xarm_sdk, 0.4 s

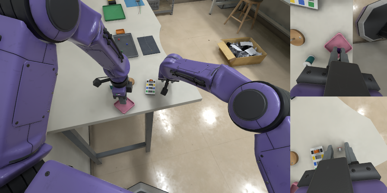R 655 88 45, 47 9 -88, 19 -98 0, 37. L 465 248 47, 0 0 -100, -97 -26 0, 11. Camera 119 24 630, 55 19 -81, 33 -95 0
right.set_servo_cartesian([655.0, 87.7, 44.5, -179.9, -28.8, 11.0])
right.set_gripper_position(337)
left.set_servo_cartesian([465.4, 247.6, 47.1, 179.9, 0.0, -75.1])
left.set_gripper_position(101)

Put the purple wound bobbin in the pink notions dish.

right.set_servo_cartesian([654.4, 87.8, 22.1, -179.9, -28.8, 11.0])
left.set_servo_cartesian([465.7, 247.7, 27.7, 179.9, 0.0, -75.1])
left.set_gripper_position(0)
